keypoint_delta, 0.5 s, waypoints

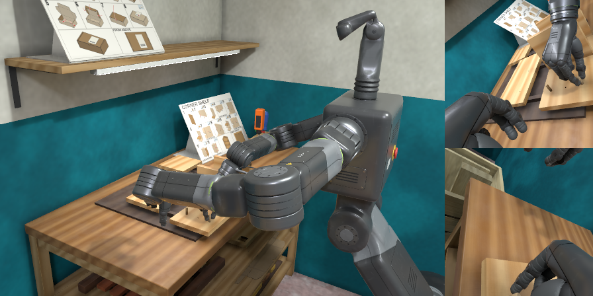R -19 625 1093, -5 100 1, -87 -4 -50, 0, tips 15 37 125, 16 59 127, 6 42 69, -10 42 57, -21 41 51. L -141 525 917, -2 97 26, 8 26 -96, 39, tips 15 -20 124, 24 -74 125, 6 -74 125, -10 -40 65, -21 -39 59. Base. Camera 689, 1 34 94, 100 -3 0

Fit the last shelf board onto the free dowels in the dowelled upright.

R500501500583504547416497451t500451498i504545499m498561557r497563565l492558554 L500500500499499504500501496t500500500i500500500m500499500r500500500l500500500 B500500500
